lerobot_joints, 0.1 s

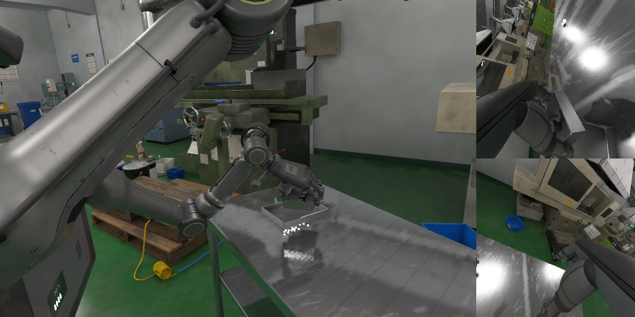R joints 124 12 31 14 -115 22, 710 -8 1427, 0 0 -100, 100 0 0, 114, tips 18 -13 147, 25 124 148, 5 125 149, -15 125 145, -33 123 122. L joints 38 28 106 23 -93 -30, 745 370 880, 31 43 -85, -81 59 -1, 94, tips 19 -1 149, 25 -113 149, 5 -114 149, -15 -111 145, -33 -112 128. Torso joints 595. Camera 338 -490 1310, 22 93 -28, 97 -25 -7
{"right_j1.pos": 124.0, "right_j2.pos": 11.7, "right_j3.pos": 31.0, "right_j4.pos": 14.5, "right_j5.pos": -114.6, "right_j6.pos": 22.3, "right_grip.pos": 100, "right_thumb_x.pos": 17.7, "right_thumb_y.pos": -12.7, "right_thumb_z.pos": 147.0, "right_index_x.pos": 25.1, "right_index_y.pos": 124.1, "right_index_z.pos": 148.4, "right_middle_x.pos": 4.7, "right_middle_y.pos": 124.6, "right_middle_z.pos": 149.1, "right_ring_x.pos": -14.9, "right_ring_y.pos": 125.1, "right_ring_z.pos": 144.7, "right_little_x.pos": -33.4, "right_little_y.pos": 122.9, "right_little_z.pos": 122.4, "left_j1.pos": 38.3, "left_j2.pos": 28.5, "left_j3.pos": 105.5, "left_j4.pos": 23.1, "left_j5.pos": -93.4, "left_j6.pos": -29.7, "left_grip.pos": 83, "left_thumb_x.pos": 19.0, "left_thumb_y.pos": -1.3, "left_thumb_z.pos": 149.3, "left_index_x.pos": 25.4, "left_index_y.pos": -113.4, "left_index_z.pos": 149.4, "left_middle_x.pos": 5.2, "left_middle_y.pos": -113.6, "left_middle_z.pos": 149.5, "left_ring_x.pos": -14.8, "left_ring_y.pos": -110.6, "left_ring_z.pos": 144.7, "left_little_x.pos": -32.5, "left_little_y.pos": -112.4, "left_little_z.pos": 127.6, "t1.pos": 595.2}

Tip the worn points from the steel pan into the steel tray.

{"right_j1.pos": 123.9, "right_j2.pos": 11.7, "right_j3.pos": 31.2, "right_j4.pos": 14.5, "right_j5.pos": -114.7, "right_j6.pos": 22.3, "right_grip.pos": 100, "right_thumb_x.pos": 17.7, "right_thumb_y.pos": -12.6, "right_thumb_z.pos": 147.0, "right_index_x.pos": 25.1, "right_index_y.pos": 124.1, "right_index_z.pos": 148.4, "right_middle_x.pos": 4.7, "right_middle_y.pos": 124.6, "right_middle_z.pos": 149.1, "right_ring_x.pos": -14.9, "right_ring_y.pos": 125.1, "right_ring_z.pos": 144.7, "right_little_x.pos": -33.4, "right_little_y.pos": 122.9, "right_little_z.pos": 122.4, "left_j1.pos": 37.8, "left_j2.pos": 31.2, "left_j3.pos": 105.4, "left_j4.pos": 21.7, "left_j5.pos": -94.8, "left_j6.pos": -24.2, "left_grip.pos": 70, "left_thumb_x.pos": 19.2, "left_thumb_y.pos": -35.1, "left_thumb_z.pos": 148.2, "left_index_x.pos": 24.7, "left_index_y.pos": -93.0, "left_index_z.pos": 150.7, "left_middle_x.pos": 4.9, "left_middle_y.pos": -103.3, "left_middle_z.pos": 149.3, "left_ring_x.pos": -14.8, "left_ring_y.pos": -110.5, "left_ring_z.pos": 144.7, "left_little_x.pos": -32.5, "left_little_y.pos": -112.5, "left_little_z.pos": 127.9, "t1.pos": 595.3}
